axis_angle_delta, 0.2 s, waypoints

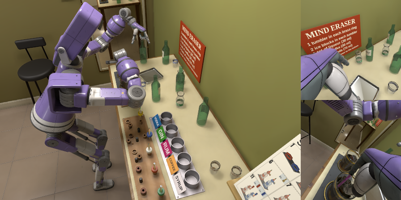R 339 168 158, -1 6 -100, 8 100 6, 13, tips 15 27 124, 15 67 126, 6 43 74, -10 40 66. L 520 311 272, -12 -39 -91, -95 31 0, 72, tips 15 13 123, 15 -106 124, 6 -43 75, -10 -40 66. Base. Camera 281 -986 956, 15 71 -69, 97 -25 -4

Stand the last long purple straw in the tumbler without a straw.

right position: 0.0 -0.1 1.2; gripper: 1.4; thumb: 0.0 0.0 0.0; index: 0.0 0.0 0.0; middle: 0.0 0.0 -0.1; ring: 0.0 0.0 0.0
left position: 0.1 0.0 0.0; rotation: 0.11 -0.15 0.98 0.7; gripper: 7.1; thumb: 0.0 0.0 0.1; index: 0.0 0.0 0.0; middle: 0.0 0.0 -0.1; ring: 0.0 -0.1 -0.1
base: 0.0 0.0 0.0
